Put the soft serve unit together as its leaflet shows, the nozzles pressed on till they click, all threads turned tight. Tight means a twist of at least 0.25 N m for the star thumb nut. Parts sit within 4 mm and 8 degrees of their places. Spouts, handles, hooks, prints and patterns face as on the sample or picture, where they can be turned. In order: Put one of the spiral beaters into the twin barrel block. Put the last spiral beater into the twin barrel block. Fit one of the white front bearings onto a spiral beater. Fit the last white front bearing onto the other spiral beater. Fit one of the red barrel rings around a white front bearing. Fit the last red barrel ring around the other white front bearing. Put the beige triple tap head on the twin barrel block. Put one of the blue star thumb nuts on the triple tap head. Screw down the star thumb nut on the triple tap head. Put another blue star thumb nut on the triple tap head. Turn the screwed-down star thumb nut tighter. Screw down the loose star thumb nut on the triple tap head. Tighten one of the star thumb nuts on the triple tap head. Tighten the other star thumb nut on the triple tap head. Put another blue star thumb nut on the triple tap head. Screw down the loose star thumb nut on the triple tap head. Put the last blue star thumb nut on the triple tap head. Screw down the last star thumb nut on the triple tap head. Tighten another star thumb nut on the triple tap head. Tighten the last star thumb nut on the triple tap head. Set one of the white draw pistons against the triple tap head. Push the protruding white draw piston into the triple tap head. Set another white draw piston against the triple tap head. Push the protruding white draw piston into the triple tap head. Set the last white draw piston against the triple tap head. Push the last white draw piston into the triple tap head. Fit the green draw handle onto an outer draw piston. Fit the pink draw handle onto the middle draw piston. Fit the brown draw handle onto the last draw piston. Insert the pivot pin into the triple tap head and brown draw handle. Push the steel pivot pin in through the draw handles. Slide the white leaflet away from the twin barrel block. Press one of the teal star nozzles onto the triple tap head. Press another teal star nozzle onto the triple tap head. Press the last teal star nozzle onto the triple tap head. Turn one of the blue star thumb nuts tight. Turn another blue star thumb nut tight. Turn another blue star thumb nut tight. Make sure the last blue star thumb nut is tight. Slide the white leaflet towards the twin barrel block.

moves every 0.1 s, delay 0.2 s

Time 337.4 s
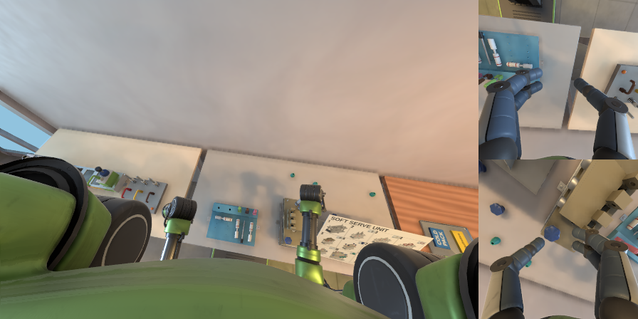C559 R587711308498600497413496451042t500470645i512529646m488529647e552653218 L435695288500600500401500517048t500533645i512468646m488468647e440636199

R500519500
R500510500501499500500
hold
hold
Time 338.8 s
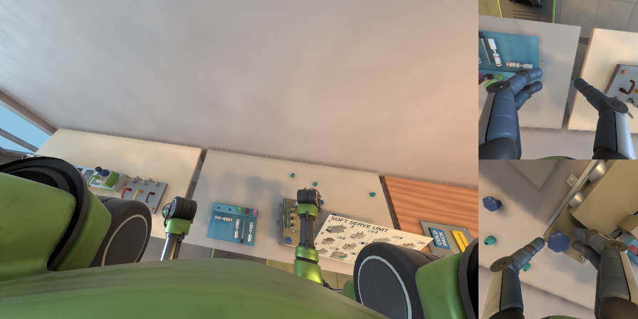C559 R588721310500600500415500447042t500470645i512529646m488529647e552653218 L435695288500600500401500517048t500533645i512468646m488468647e440636199

Rt500502500i500498500m500497500
Rt500512495i500492497m500491496
Rt500524489i500483493m500482492
Rt500532483i500476489m500475488
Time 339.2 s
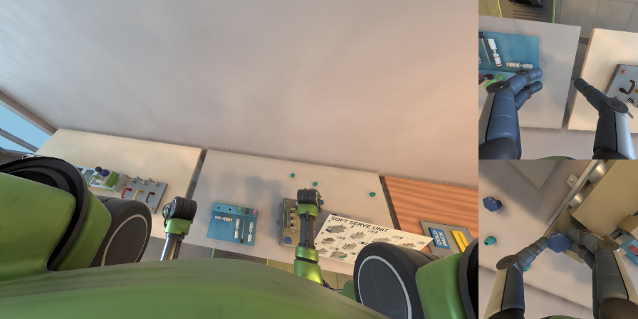C559 R588721310500600500415500447027t500477646i512521647m488521647e552653218 L435695288500600500401500517048t500533645i512468646m488468647e440636199

Rt500530484m500476489
R499499499500511500500t500531484i500476490m500475489
R499498499500529500500
R499498499500546499500
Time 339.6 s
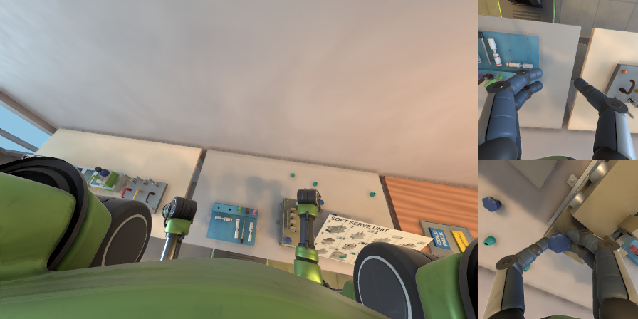C559 R588721310500600500415500447023t500479644i512519645m488519646e552653218 L435695288500600500401500517048t500533645i512468646m488468647e440636199

R499498499500557499500
R499498499500562499500
R499498500500564499500
R499498500500564499500
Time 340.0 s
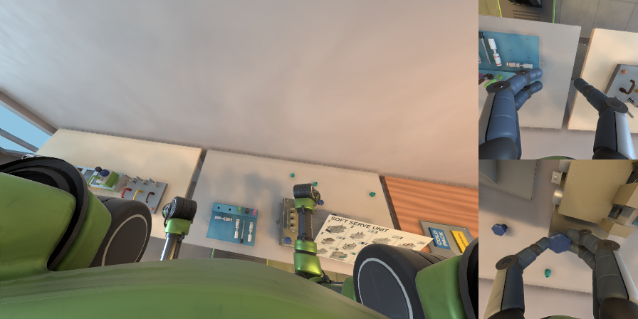C559 R588721310499600500400499492023t500479644i512519645m488519646e554654223 L435695288500600500401500517048t500533645i512468646m488468647e440636199

R499498500499564499500
R499498500499554499500
R500498500499535499500
hold
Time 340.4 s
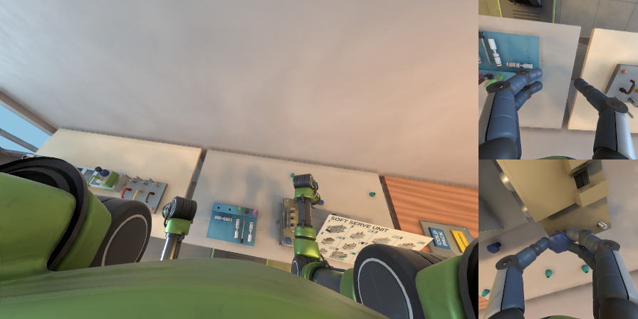C559 R588721310500600501418499558023t500479644i512519645m488519646e556655234 L435695288500600500401500517048t500533645i512468646m488468647e440636199

R500498500500507500500
hold
hold
Rt500524489i500482493m500480492
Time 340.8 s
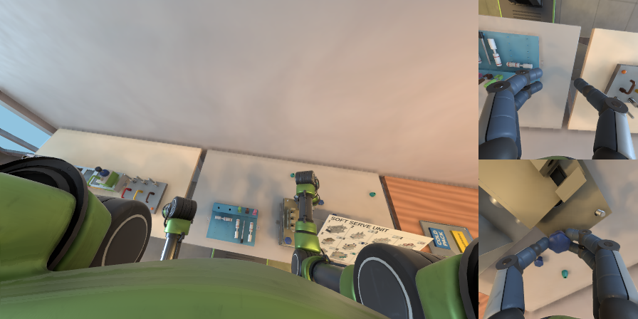C559 R588721310500600500432500574023t500479644i512519645m488519646e557655239 L435695288500600500401500517048t500533645i512468646m488468647e440636199

R499497500t500508497i500494498m500493498
Rt500499500i500501500m500501500
Rt500498500i500502500m500502500
R500497500t500498500i500503500m500503500
Rt500497500i500504500m500504500
Rt500494500i500508500m500507500
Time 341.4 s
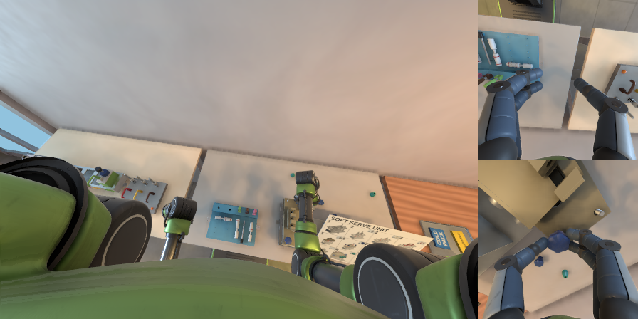C559 R588721310500600500433500574027t500477644i512520646m488521646e557655239 L435695288500600500401500517048t500533645i512468646m488468647e440636199

Rt500493501
Rt500496501i500505501
hold
R500500499500490500500
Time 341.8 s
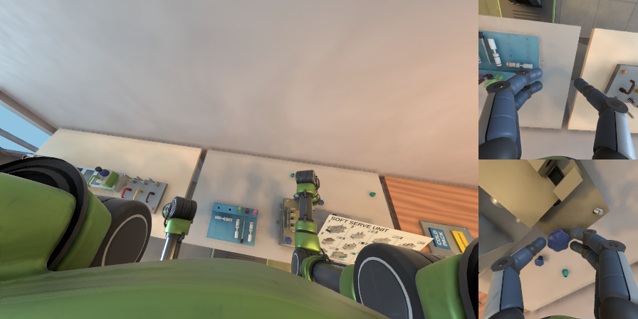C559 R588720310500600500433500574038t500471645i512527646m488527646e557655239 L435695288500600500401500517048t500533645i512468646m488468647e440636199

R500500499500471500500
R499500499500454500500m500501500
R499499499500443500500
R500499499500439499500
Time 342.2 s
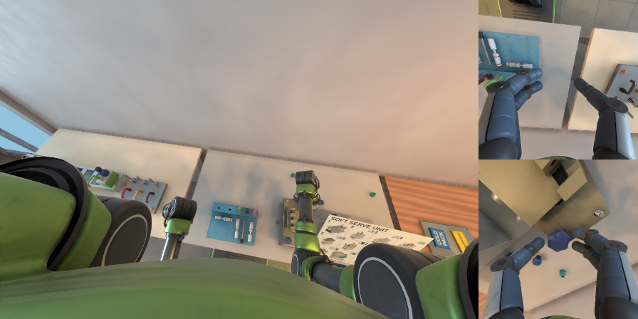C559 R588720310500600500426500567042t500470645i512529647m488528646e557655238 L435695288500600500401500517048t500533645i512468646m488468647e440636199

R500499499500437499500
R500499499500437499500
R500499499501437499500
R501499499501448499500
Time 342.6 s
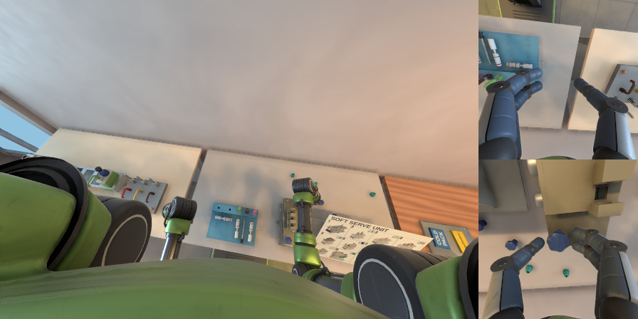C559 R588720310499600500400499509042t500470645i512529647m488529646e555655228 L435695288500600500401500517048t500533645i512468646m488468647e440636199

R501499500501466499500
hold
hold
hold
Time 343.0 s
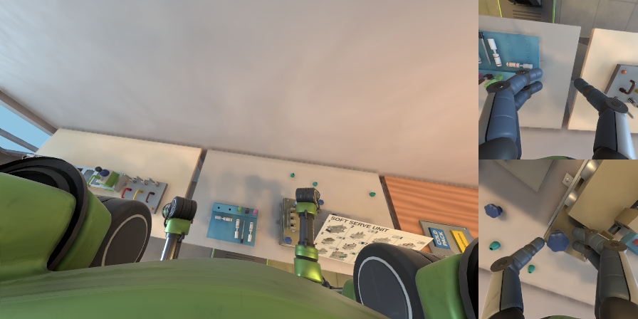C559 R588720310500600499412500452042t500470645i512529647m488529646e552653219 L435695288500600500401500517048t500533645i512468646m488468647e440636200

hold
Rt500504500i500495500m500497500
Rt500512500i500488500m500489500
Ri500488500
